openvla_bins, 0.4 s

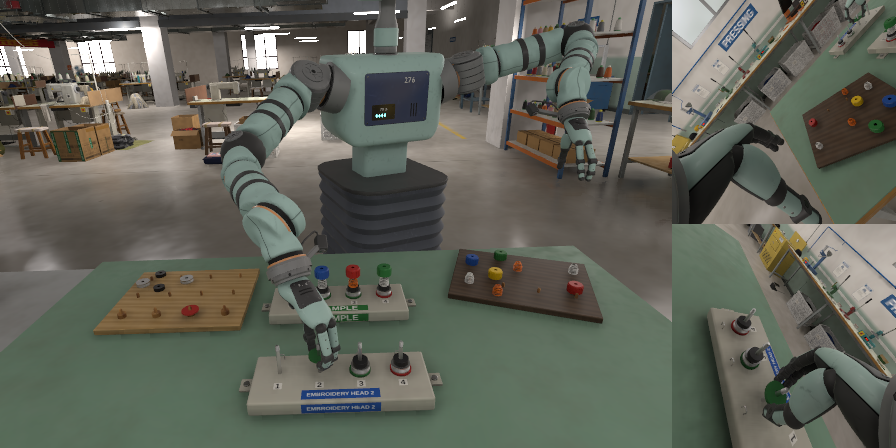R -25 189 598, 3 93 38, 51 31 -80, 26, tips 12 18 104, 20 57 106, 5 57 105. L 529 -121 919, 3 93 37, -1 -37 93, 81, tips 13 10 103, 18 -89 104, 3 -90 105. Base. Camera 457, -3 -93 -37

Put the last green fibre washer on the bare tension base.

128 142 133 128 128 128 33 128 128 128 128 128 128 128 128 128 128 128 128 128 128 128 255 128 128 128 128 128 128 128 128 128 128 128 128
